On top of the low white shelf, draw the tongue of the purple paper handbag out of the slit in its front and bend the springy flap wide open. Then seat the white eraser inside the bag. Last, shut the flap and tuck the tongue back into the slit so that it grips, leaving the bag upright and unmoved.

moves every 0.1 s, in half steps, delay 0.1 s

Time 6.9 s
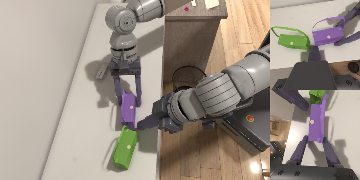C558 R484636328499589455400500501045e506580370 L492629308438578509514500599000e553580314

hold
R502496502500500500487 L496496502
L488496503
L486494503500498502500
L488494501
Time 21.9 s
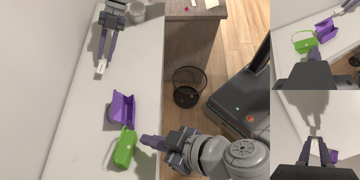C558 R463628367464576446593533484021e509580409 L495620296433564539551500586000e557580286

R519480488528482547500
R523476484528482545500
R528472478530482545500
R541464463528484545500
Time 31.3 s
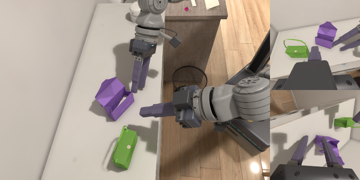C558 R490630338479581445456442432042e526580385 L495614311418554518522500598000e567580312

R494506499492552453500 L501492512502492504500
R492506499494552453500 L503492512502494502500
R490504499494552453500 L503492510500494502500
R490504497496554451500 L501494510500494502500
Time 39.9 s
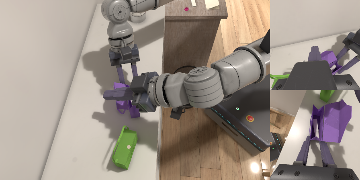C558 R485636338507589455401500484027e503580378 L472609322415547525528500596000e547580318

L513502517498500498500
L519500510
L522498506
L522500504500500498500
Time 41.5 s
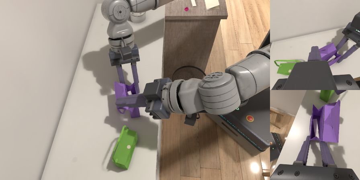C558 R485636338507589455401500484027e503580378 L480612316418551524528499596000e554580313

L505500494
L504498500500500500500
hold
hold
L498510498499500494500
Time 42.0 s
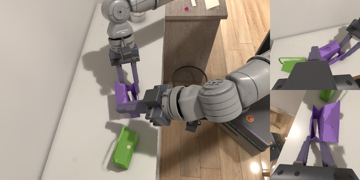C558 R485636338507589455401500484027e503580378 L480613314419553524528500596000e553580311

L493524493495498486500
L489538491494496477500
L489544493492496473500
L490538497494498477500
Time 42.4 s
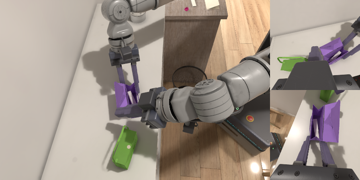C558 R485636338507589455401500484027e503580378 L479618312423561521527500596000e549580311

L494526501495498484500
L499512510497498490500
L500500520500500498500
L504486518501500506500
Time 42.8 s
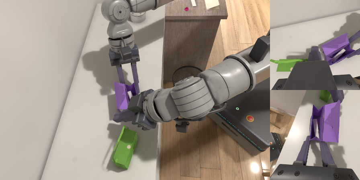C558 R485636338507589455401500484027e503580378 L477624312432571518525500597000e542580313

L505476510503500512500
L508470505503500516500
L508470505505500516500
L513472507505500514500
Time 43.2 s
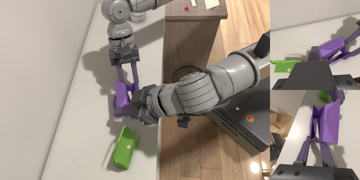C558 R485636338507589455401500484027e503580378 L477621315427566519525500597000e545580314

L519474508503500512500
L523476508501496512500
L525478508503492510500
L529486509501492506500
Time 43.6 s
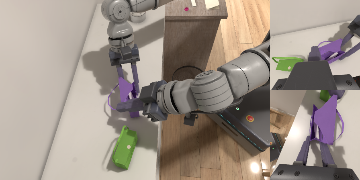C558 R485636338507589455401500484027e503580378 L480616316421558520524500597000e552580316

L533494511500492502500
L531502517500490498500
L524508520501490494500
L516512519499490492500
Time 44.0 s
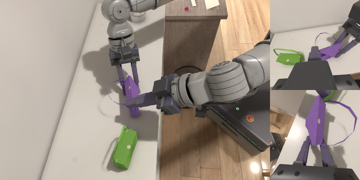C558 R485636338507589455401500484027e503580378 L486615318419557515518500598000e559580321

L513512517499490492500
L509512517499490492500
L507512517499490492500
L504512518501492492500
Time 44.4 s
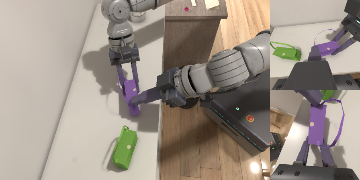C558 R485636339507589456401500484027e503580379 L489618321421561508510500600000e561580327

L502510520501494492500
L500510520503496492500
L498508520503496494500
hold
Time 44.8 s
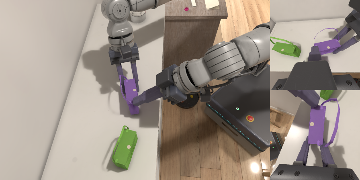C558 R485636340507590456401499484027e503580379 L490620321424565501503501600000e560580331

hold
hold
L499502516
L499502512
L499502508
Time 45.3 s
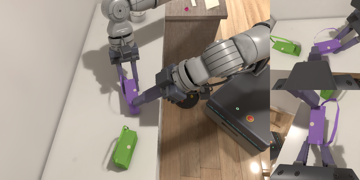C558 R485636340507590456401499484027e503579379 L490621321425566500501501600000e560579332

L500502502
L500500496
L503500494
L503498494
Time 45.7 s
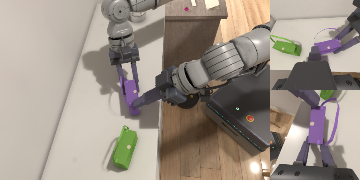C558 R485636339507590456401499484027e503580378 L490621320425566501502501600000e560580330

L502498496
L502498498
hold
hold
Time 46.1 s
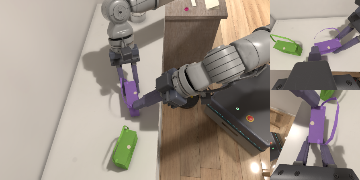C558 R485636338507589456401500484027e503580378 L490621319425566502502500600000e560580329

R502496498498502500500 L500498496
R502496496498504500500 L501498492
R503496492498506498500 L499498488
R501496488500506498500 L497496486
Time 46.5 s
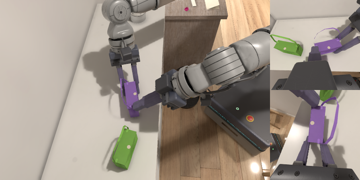C558 R485636337506589455401500486027e503580378 L490621318425566502502500600000e559580328

R499496484500508500500 L496496482
R499496484500508500500 L496498480500500500500
R502496482500508500500 L494498479
R500496482500510500500 L494496479
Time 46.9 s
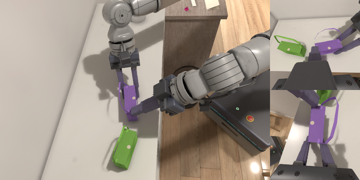C558 R485636334505589455400501491027e504580375 L488621314425566502503500600000e558580325

R500496480500510502500 L494496479
R500496482500508502500 L496498482
R502496482500508500500 L495498484
R501496486500506500500 L495498486500500500500
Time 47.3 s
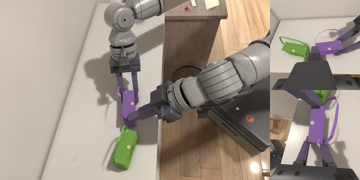C558 R484636330501589455400500498027e505580372 L486622310425567502502500600000e556580321

R501496490500504500500 L497498490
R503496494500504500500 L501498494
R502496498
hold
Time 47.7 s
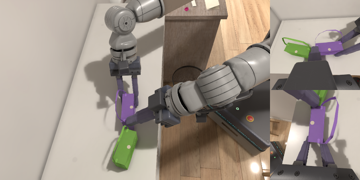C558 R484636328500589455400500501027e506580369 L486622308426567502503500600000e554580318

hold
R502496502498500500513 L502498502500500500500
hold
R502496500 L502498500
hold
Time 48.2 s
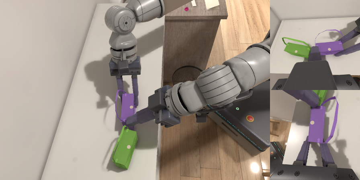C558 R484636328500589455400501501027e506580370 L486622308426567502502500600000e554580318

hold
hold
hold
L504496502
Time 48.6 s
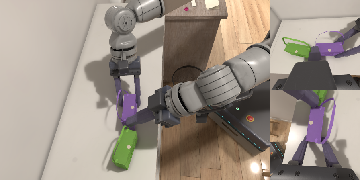C558 R484636328500589454400501501040e506580369 L486622308426567502502500600000e554580318

L506490503500500504500
L510482501499500508500
L518480502499500510500
R504496502 L526482500499500508500
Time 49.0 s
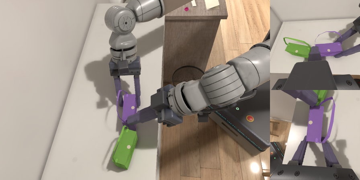C558 R484636328500589454400501501040e506580370 L487620308423564502502500600000e556580318

R503494512498500502500 L540486499501500506500
R502494524496500502500 L550488498499500506500
R502492528496500502500 L548490498
R504490528494500499500 L538494499
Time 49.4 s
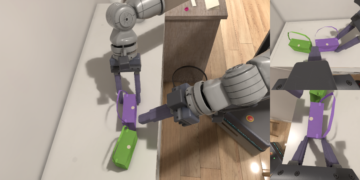C558 R484635331499588453400500502040e506580372 L495618308421561502502500600000e565580319

R504490526494500499500 L522496498
R502492524
R501494516498500502500
hold
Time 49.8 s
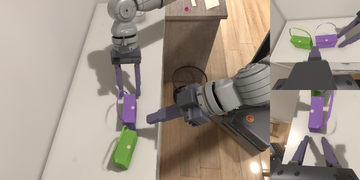C558 R484634336499586450400500502040e507580379 L498618307420560502502501600000e570580319

hold
hold
R517488518494502505540 L516496495500500500540
R533480535487504511500 L533496489500500500540
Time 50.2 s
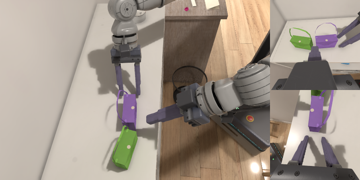C558 R484634336498586449400499502040e507580380 L499618307420561502502500600000e570580319

R554474545484506519500 L550494480500500500540
R567472540486508525500 L558496477500502500540
R574474529489508529500 L558496475500500500540
R575478519495508530500 L550496478500500500540
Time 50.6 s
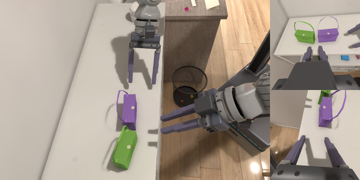C558 R496629344484579441401485507064e524580392 L508618303420560502503500600025e578580315

R561482509500508526500 L540498481500500500540
R542488504500506518500 L527498488500500498540
R522494500501504508500 L514498495500500500532
L504498498500500500500
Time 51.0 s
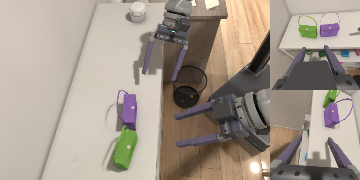C558 R507627346469575442405470512080e547580396 L516618299420560502503500600061e586580313

hold
R500498502
hold
hold
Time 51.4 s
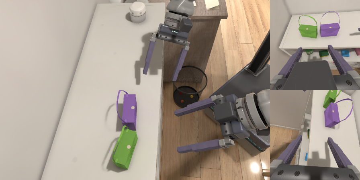C558 R507627346468575442406469512080e548580396 L516618299420561502503500600080e586580312

hold
hold
hold
hold
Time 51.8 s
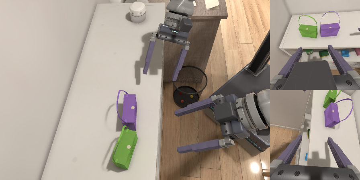C558 R507627346468575442406469512080e548580396 L516618299420561502503500600080e586580312

hold
hold
hold
hold
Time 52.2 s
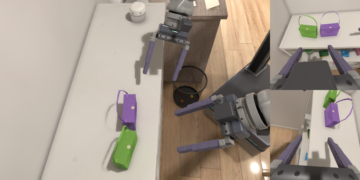C558 R507627346468575442406470512080e548580396 L516618299420561502503500600080e586580312

done
